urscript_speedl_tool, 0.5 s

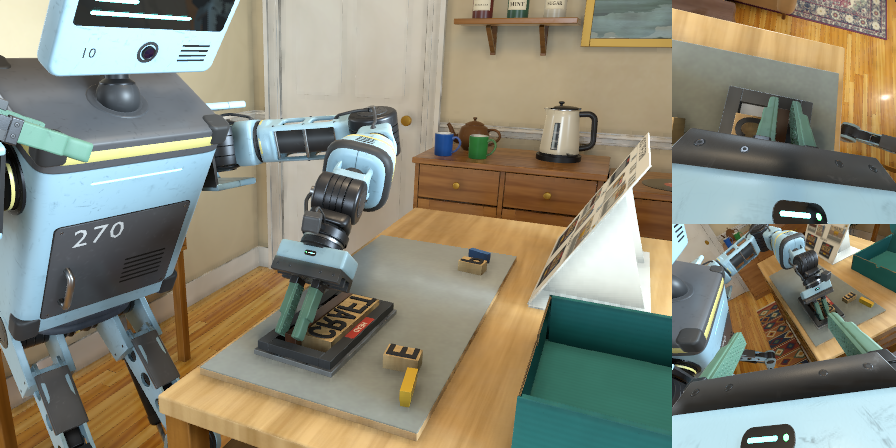R -306 96 623, 59 41 69, 73 9 -68, 110. L -58 374 725, -32 77 -56, -87 0 49, 17. Base. Camera 426, 0 29 96, 100 -1 0

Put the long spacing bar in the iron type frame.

speedl(in_tool([0.000, 0.000, 0.000, 0.00, 0.00, 0.00]), a=5) # right
rq_move(0) # right
speedl(in_tool([-0.005, 0.000, 0.006, 0.01, -0.02, -0.02]), a=5) # left
rq_move(181) # left
set_base([0.000, 0.000, 0.000])
